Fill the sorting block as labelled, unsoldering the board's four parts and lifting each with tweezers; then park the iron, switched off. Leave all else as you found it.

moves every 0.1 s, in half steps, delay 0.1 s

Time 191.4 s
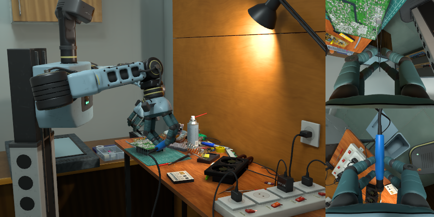C510 R502575520521596482409526532013t518486631i519515630m481515630r481485630e430531484 L466599677449581527453500412004t519509631i519489631m481492631r481508631e453540726

L561504374498422498500
L563506376498420498500
L563506376498418498500
L563506376496416498500
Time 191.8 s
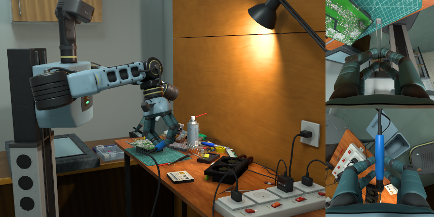C510 R501575520521596482409526532013t518486631i519515630m481515630r481485630e429531483 L476600654442582502498501400003t519509631i519489631m481492631r481508631e465541715

L565506377496416498500e533510458
L565508379496416498500e529506461
L567508379498416498500
L566508381498416498500
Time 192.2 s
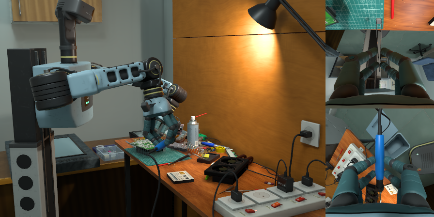C510 R501575520521596482409526532013t518486631i519515630m481515630r481485630e429531483 L488601632449582474546501411004t519509631i519489631m481492631r481508631e472543707

L568508381498414498500
L570510381496414498500
L570512381496416498500
L572514384498416498500
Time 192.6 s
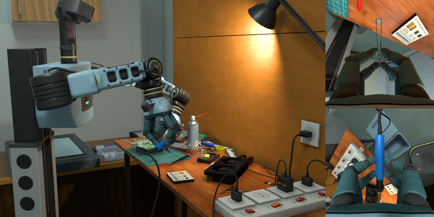C510 R501575520521596482409526532013t518486631i519515630m481515630r481485630e429531483 L501603610468582453584501445003t519509631i519489631m481492631r481508631e477544699

L574514386498416496500
L573518394498418496500
L571520408496422496500
L558526438496432498500e516480431
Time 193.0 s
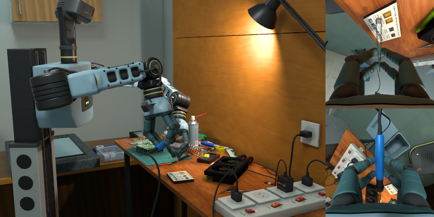C510 R501575520521596482409526532013t518486631i519515630m481515630r481485630e429531483 L514607589494582444600501491003t519509631i519489631m481492631r481508631e482543686

L544528467498446498500
L528530485498466496500
L515528490
L505518493500494498500
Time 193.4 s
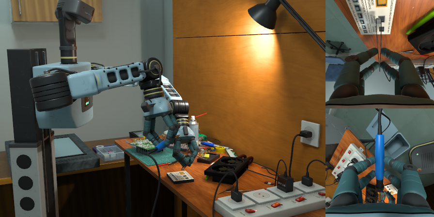C510 R501575520521596482409526532013t518486631i519515630m481515630r481485630e429531484 L523612580514582445597501525003t519509631i519489631m481492631r481508631e484540676

L500508496
hold
hold
hold
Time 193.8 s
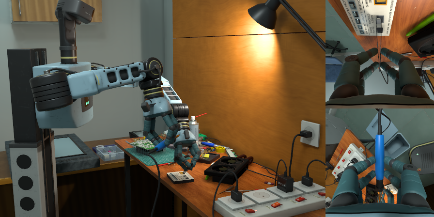C510 R501575520521596482409526532013t518486631i519515630m481515630r481485630e429531484 L524614579516582445596500528003t519509631i519489631m481492631r481508631e484541674

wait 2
L498498504
L497498506
Rt501525487i499461472m499461473r499538473
Ri499461472m499461473r499538473
Ri499461472m499461473r499538473
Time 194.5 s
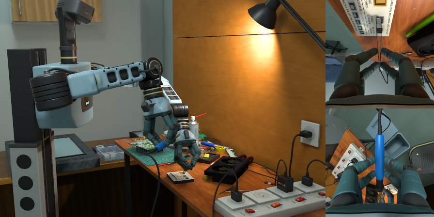C510 R501575520521596482409526532013t518486631i519515630m481515630r481485630e429531483 L524614579516582445596500528003t519509631i519489631m481492631r481508631e484541674

Ri499461472m499461473r499538473
Ri499461472m499461473r499538473 L498500500
Ri499461472m499461473r499538473 L500504498
L502510496
L504512496498500500500
L502510496
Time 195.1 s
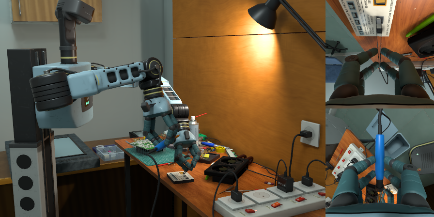C510 R501575520521596482409526532013t519486631i519515630m481515630r481484630e429531483 L524615579516582445596500528003t519509631i519489631m481492631r481508631e484542673

L500506498
hold
hold
hold
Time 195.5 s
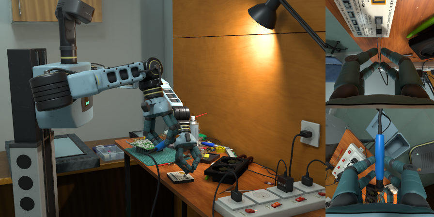C510 R501575520521596482409526532013t519486631i519515630m481515630r481484630e429531484 L525617578516582444596500528003t519509631i519489631m481492631r481508631e484544672

Lt500506499i500496500m500503499r500497499
Lt500505498i500496499m500505498r500495498
Lt500505498m500507498r500493498
Lt500504501i500498500
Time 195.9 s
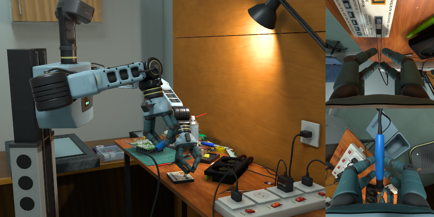C510 R501575520521596482409526532013t519486631i519515630m481515630r481484630e429531484 L525617578516582444596500528010t519513630i519486630m481492631r481508631e484544672

Lt500502501m500508497r500492497
Li500501500
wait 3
R508500535503506510500 L495486509
R516504572503514523500 L491472521
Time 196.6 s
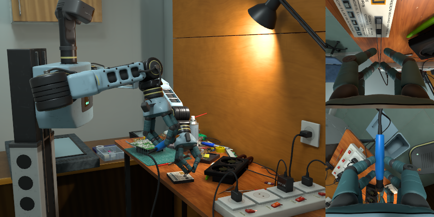C510 R501575520521596482409525532013t519486631i519515630m481515630r481484630e429531484 L525617578516582444596500528013t519516631i519486630m481492631r481508631e484544672

R507508614504520531500e613444553 L490460537500504500500
R488510636506522533500e609450563 L488456553500512500500
R467512645508522533500e597464566 L479458580500534500500
R453512644510522533500e588474571 L467462607500556500500
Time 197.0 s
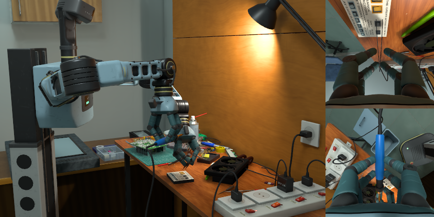C510 R502577539501599484410507544013t519486631i519515630m481515630r481484630e446523491 L524610585514582444597500524013t519516631i519486630m481492631r481508631e483540679

R447514643512522534500e580484572 L457470628500572500500
R445514643512522534500e574492573 L450476635500578502500
R443516640512522534500e570502575 L446480635500582502500
R442516638514522534500e564510576 L440482632500586502500
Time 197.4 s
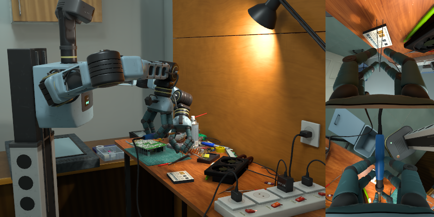C510 R493580565479597492417487555013t519486631i519515630m481515630r481484630e461520504 L516605607491582443599499483013t519516631i519486630m481492631r481508631e478542696

R438518636514522534500e556518571 L437486630500588502500
R436520635516524532500e550526570 L435488627502590502500
R434520633516524532500e544532568 L433488625502590502500
R432522633518524532500e540540567 L431488625502590502500
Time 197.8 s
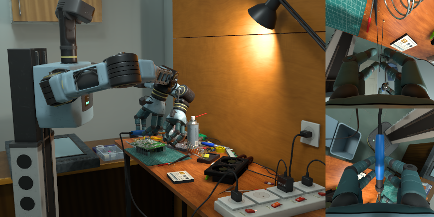C510 R482583590459591503430467563013t519486631i519515630m481515630r481484630e472522517 L505603630464582456577499436013t519516631i519486630m481492631r481508631e472543707

R430522631518524532500e535542564 L429490623502590502500
R428524631518524532500e531550564 L428492620502590502500
R427526628519524530500e526552568 L426492620502590502500
R427528626521524531500e521560563 L426492618502590502500
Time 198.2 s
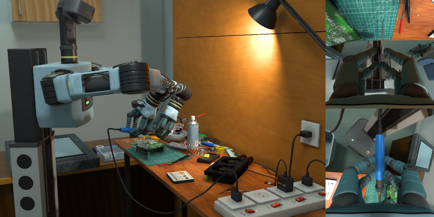C510 R470587614444581518448449568013t519486631i519515630m481515630r481484630e479528530 L493601652447582480533499406013t519516631i519486630m481492631r481508631e467542713

R423530624521524529500e515560560 L422494618504590502500
R421532622521522529500e510564566 L420496616504590502500
R418534619521522527500 L414498613504590502500
R416538615521522527500 L413498609502590502500
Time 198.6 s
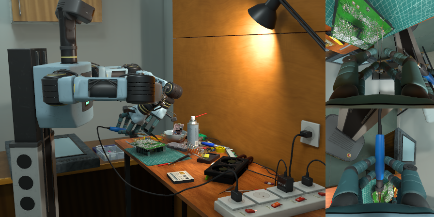C510 R456593637433567534467433567013t519486631i519515630m481515630r481484630e482538542 L479601674445583511480500402013t519516631i519486630m481492631r481508631e459540721

R415542605519522524500 L415502593502584502500e428492544
R419544589518520520500 L419504573502576502500
R430542564516518516500 L435508539502564502500
R445536542513514512500 L454510511502548502500
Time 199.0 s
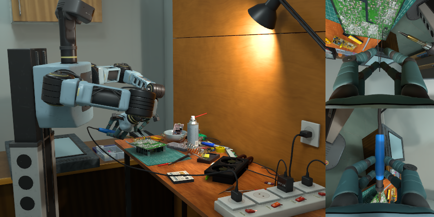C510 R441600656429552548485423562013t519486631i519515630m481515630r481485630e481552554 L465601691457583536436500423013t519516631i519486630m481492631r481508631e446539730

R467522522509510507500 L474506495502530502500
hold
hold
hold
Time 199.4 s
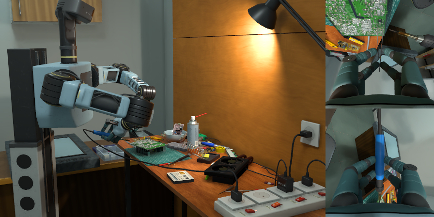C510 R436603660429546553492420559013t519486631i519515630m481515630r481485630e479559557 L461603691463582544424500435013t519516631i519486630m481492631r481508631e443540731

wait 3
L498500496
L499500494
hold
hold
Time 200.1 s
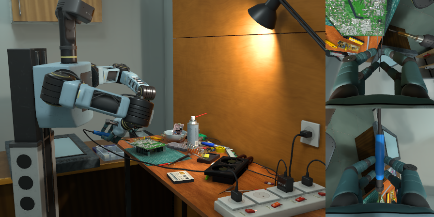C510 R436604660430546554492420559013t519486631i519515630m481515630r481485630e479559556 L461603691463582543424500435013t519516631i519486630m481492631r481508631e444540731

hold
R502504502 L493510507
R507508507 L488522513502500498500
R511510509498502500500 L484528516
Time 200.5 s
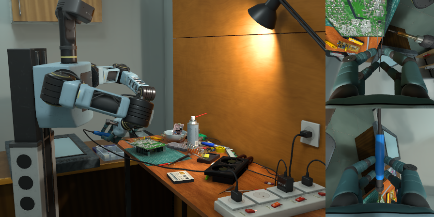C510 R436604660430546554492420559013t519486631i519515630m481515630r481485630e479559556 L461604691463582544424500435013t519516631i519486630m481492631r481508631e444540731

R513510510 L484526514
R511510507 L487522511
R509508507500502500500 L489520509
R505506505 L491514505
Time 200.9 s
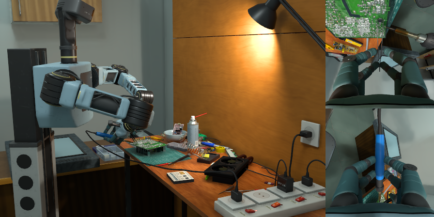C510 R439606662430547554492420560013t519486631i519515630m481515630r481485630e478561558 L458609694463582544424501435013t519516631i519486630m481492631r481508631e441542732

hold
L498500500
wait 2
Lt500494500i500504500m500503498r500497498
Li500504501r500496498
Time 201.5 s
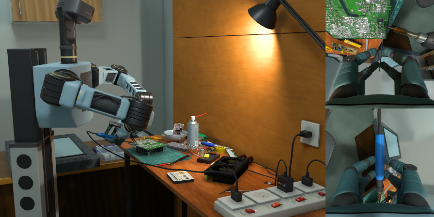C510 R440607663430547554492420560013t519486631i519515630m481515630r481485630e478562559 L458610695463582544424501435013t519516631i519486630m481492631r481508631e440542732

Lm500504498
Lm500506497r500494497
Lt500497501i500503501m500508497r500493497
Li500504500m500508496r500492496
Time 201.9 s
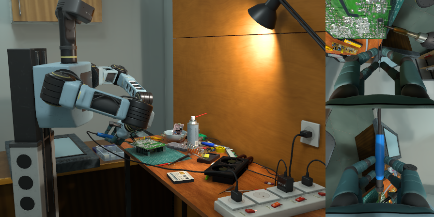C510 R440607663430547554492420560013t519486631i519515630m481515630r481485630e478562559 L458610695463582544424501435005t519511631i519489631m481491631r481508631e440542732

Lt500496500i500504500
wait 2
Lt500500498i500500499m500503499r500498500
Lt500501498i500499499m500505499r500497500
Lt500502498i500498499r500496499
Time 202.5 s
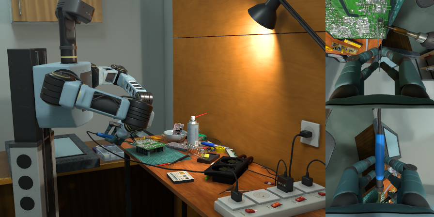C510 R440607663430547554492420560013t519486631i519515630m481515630r481485630e478562559 L458610695463582544424501435004t519510632i519489632m481491631r481508631e440542732

Lt500500498i500499499r500493498
Lt500499499i500501499m500507498r500492497
Lt500498500m500508496
hold
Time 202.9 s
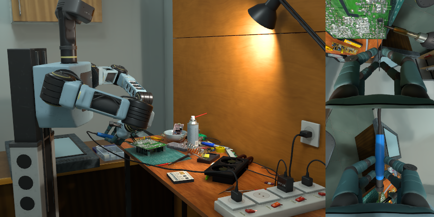C510 R440607663430547554492420560013t519486631i519515630m481515630r481485630e478562559 L458610695463582544424501435006t519511630i519488631m481491631r481508631e440542732

hold
hold
hold
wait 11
Lt500502500i500498500m500503499r500498498
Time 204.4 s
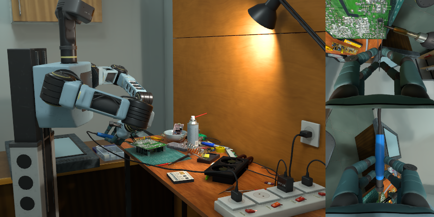C510 R440607663430547554492420560013t519486631i519515630m481515630r481485630e478562559 L458610695463582544424501435005t519510630i519489631m481491631r481508631e440542732

Lt500504500m500505498
Lt500504500i500498500m500507497
Lt500501500m500508496r500496497
Lt500499500m500508496r500493497
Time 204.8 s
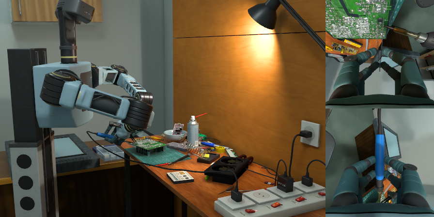C510 R440607663430547554492420560013t519486631i519515630m481515630r481485630e478562559 L458610695463582544424501435011t519514630i519487631m481492631r481509631e440542732

Lt500498500m500508497
hold
hold
hold
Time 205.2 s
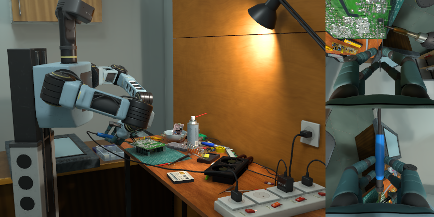C510 R440607663430547554492420560013t519486631i519515630m481515630r481485630e478562559 L458610695463582544424501435009t519512630i519487631m481493630r481509630e440542732

Lt500497500i500504500m500501499r500496499
Lm500502499r500495499
Lt500497501r500495500
Lt500497501m500505498r500495499
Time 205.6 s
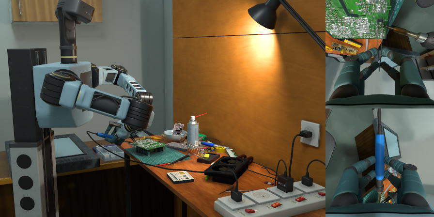C510 R440607663430547554492420560013t519486631i519515630m481515630r481485630e478562559 L458610695463582544424501435005t519511631i519489631m481491631r481509631e440542732

Lt500496501i500503500m500507497r500494498
Lt500496500i500504500m500508497r500492497
hold
hold
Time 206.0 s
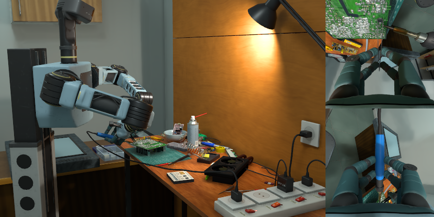C510 R440607663430547554492420560013t519486631i519515630m481515630r481485630e478562559 L458610695463582544424501435003t519509633i519490632m481491631r481508631e440542732

Lt500500498i500501499m500503499r500498499
Lt500503499i500500499m500506498r500499499
Lt500505499i500499499m500508497r500500499
Lt500504498
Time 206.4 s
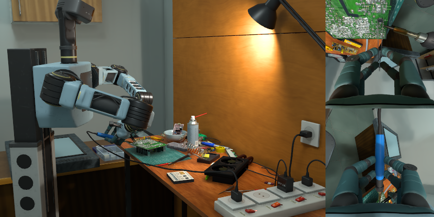C510 R440607663430547554492420560013t519486631i519515630m481515630r481485630e478562559 L458610695463582544424501435006t519511632i519489632m481492631r481509632e440542732

Lt500500498i500501499m500508496r500497498
Lt500497499r500494497
hold
hold
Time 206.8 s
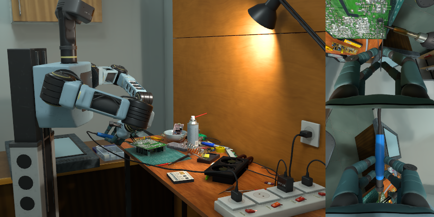C510 R440607663430547554492420560013t519486631i519515630m481515630r481485630e478562559 L458610695463582544424501435006t519512630i519490631m481494630r481510631e440542732

hold
Lt500497501i500501500m500499500r500495499
Lt500495501r500494498
Lt500495501m500501500
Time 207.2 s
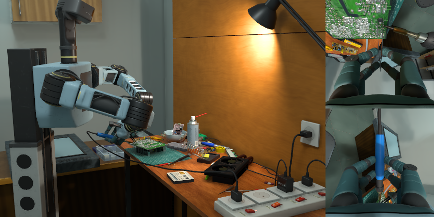C510 R440607663430547554492420560013t519486631i519515630m481515630r481485630e478562559 L458610695463582544424501435005t519511631i519490631m481492630r481509631e440542732

Lt500494501i500502500m500504499r500493498
Rt499525487i501461472m501461474r501538474 Lt500495500i500503500m500507498r500493498
Lt500496497i500505499m500508497r500493497
hold
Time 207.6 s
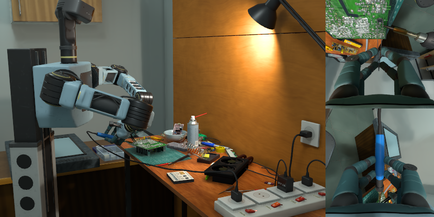C510 R440607663430547554492420560013t519486631i519515630m481515630r481485630e478562559 L458610695463582544424501435003t519508633i519489632m481490632r481507631e440542732

hold
hold
hold
hold
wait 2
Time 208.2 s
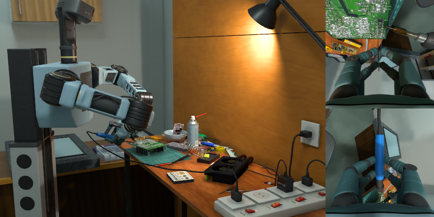C510 R440607663430547554492420560013t518486631i519515630m481515630r481485630e478562559 L458610695463582544424501435003t519509631i519489632m481490631r481507630e440542732

hold
R500502500
R502506500502500500500
R500508500
R500508500e498504502
Re500498504 L498500500
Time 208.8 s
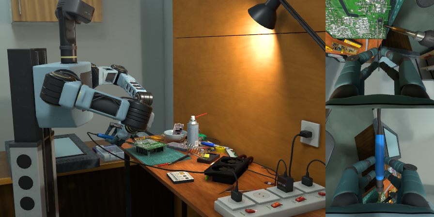C510 R440608663430546554492420559013t518486631i519515630m481515630r481485630e477563559 L458610695463582544424501435003t519509631i519489632m481490631r481507630e440542732

R498502498
Lt500501500i500502499m500506498r500499500
Lt500502499i500502498m500508496r500499499
L496500498t500502499
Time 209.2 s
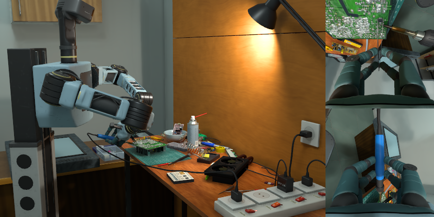C510 R440608663430546554492419559013t518486631i519515630m481515630r481485630e477562559 L458610695463582544424501435004t519510632i519489632m481491631r481508631e440542732

Li500503498m500509496r500496498
Lt500499499r500494497
Lt500496500r500492497
hold
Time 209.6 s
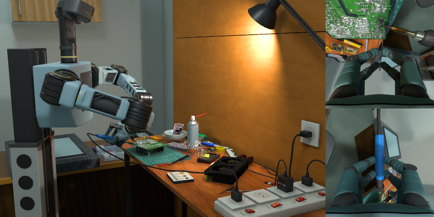C510 R440608663430546554492419559013t518486631i519515630m481515630r481485630e477562559 L458610695463582544424501435005t519512631i519491630m481493630r481509631e440542732

hold
hold
Lt500499500i500501501m500502499r500496499
Li500503501m500503499r500494499
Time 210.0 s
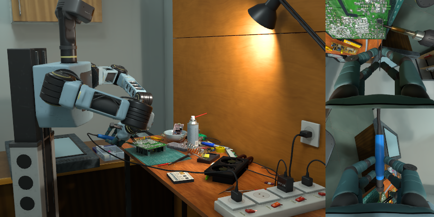C510 R440608663430546554492419559013t518486631i519515630m481515630r481485630e477562559 L458610695463582544424501435004t519510631i519490631m481492631r481509631e440542732

Lt500498499m500505498r500493498
L500490498i500504500m500507498r500492497
L500480496t500497498i500505499m500508497
L500482496i500505498
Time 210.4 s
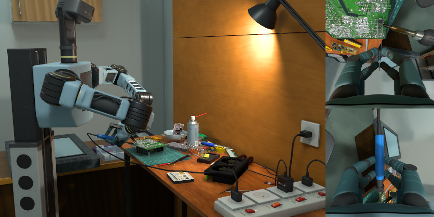C510 R440608663430546554492419559013t518486631i519515630m481515630r481485630e477562559 L458610695463582544424501435004t519510631i519490632m481491631r481508631e440542732

R500496496
R508480485496500498500
R520460466493496493500
R543446441487490486500 L498498498
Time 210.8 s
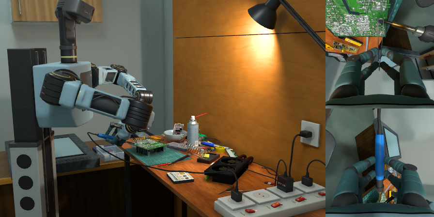C510 R441607662430547553491420560013t518486631i519515630m481515630r481485630e478562559 L458608695463582544424501435003t519510631i519490632m481491631r481508631e439542732

R566442419484486482500e523422456
R578446402482482478500e518416446
R579450390483480476500e511422439
R574456384483480476500e505428440
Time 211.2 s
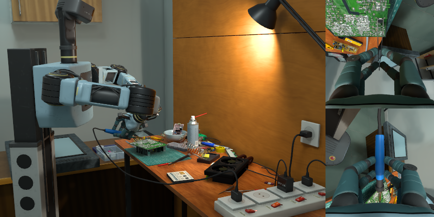C510 R452598647432560543478428565013t518486631i519515630m481515630r481485630e482549551 L458608695463582544424501435003t519510631i519490632m481491631r481508631e439542732

R570460379483478474500e497432435
R567464377481478474500e493438441
R565466377481478472500e487438440
R563470374481478472500e483442442
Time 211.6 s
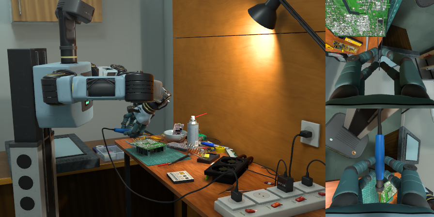C510 R465591626439574528459440568013t518486631i519515630m481515630r481485630e481537538 L458608695463582544424501435003t519510631i519490632m481491631r481508631e439542732

R563470372483476472500e477450437 L498496498
R561472370483476472500e473454438 L500476498
R559472370483476470500e469458438 L500458496
R556474370483476470500e463462435 L498450498
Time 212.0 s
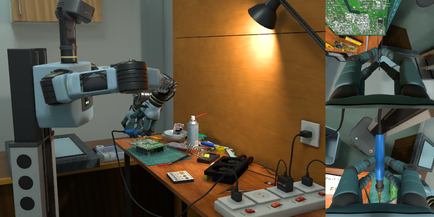C510 R477587603450586513441455567013t518486631i519515630m481515630r481485630e477528527 L458606695463582544424501435003t519510631i519490632m481491631r481508631e439541732

R554474367484476468500e459468435 L496458500
R552478367484478468500e454474432 L496474500
R552478367484478468500e450480432
R550478367486478468500e444486431
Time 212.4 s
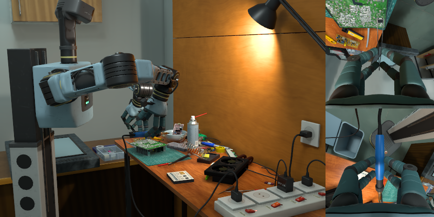C510 R487583580467594500425474561013t518486631i519515630m481515630r481485630e470522514 L458599695464582544424501435003t519510631i519490632m481491631r481508631e437540733

R548478365486476468500e438492430 L498498500
R544480362488476468500e432500430
R542482362488478468500e428510431
R538482362488478466500e419516432
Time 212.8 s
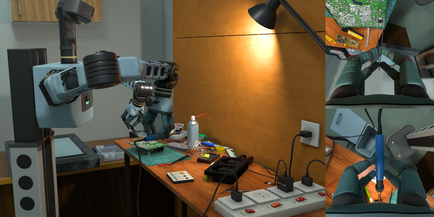C510 R496579556486599491415493552013t518486631i519515630m481515630r481485630e459520501 L458599695463582544424501435003t519510631i519490632m481491631r481508631e437540733

R534484361488478466500e413524435
R525484368490480469500
R514486379491482471500
R497488403491484475500
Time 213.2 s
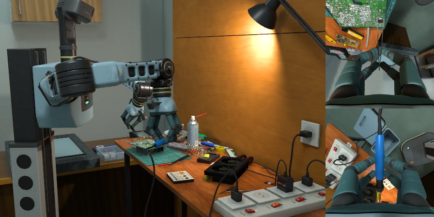C510 R502577532507599485410513541013t518486631i519515630m481515630r481485630e443524490 L458599694463582544424501435003t519510631i519490632m481491631r481508631e437540733

R482492429493486477500
R483496460494490485500
hold
R496498496
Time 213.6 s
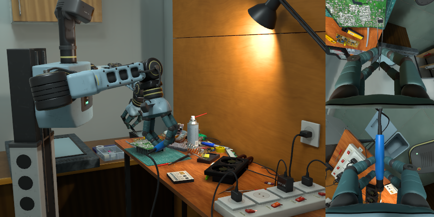C510 R501575520521596483409525533013t518486631i519515630m481515630r481485630e429531483 L458599694463582544424501435003t519510631i519490632m481491631r481508631e437540733

hold
hold
hold
hold
